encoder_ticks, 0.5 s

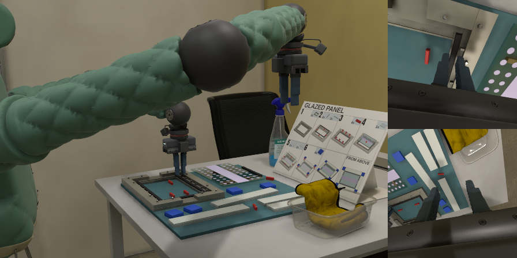R joints 114 37 -98 87 -72 98 -129, 844 -189 334, 0 0 -100, -3 -100 0, 46. L joints 102 56 -108 121 92 -80 -18, 658 243 48, 0 0 -100, 99 14 0, 13. Torso joints 490. Camera 234 -1225 476, 31 94 -18, 95 -32 -3
3344,2474,938,3038,1228,3159,583,46,3209,2680,824,3423,3089,1140,1846,13,490

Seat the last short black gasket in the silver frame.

3344,2474,938,3037,1227,3159,582,46,3221,2630,843,3302,3135,1120,1761,36,490
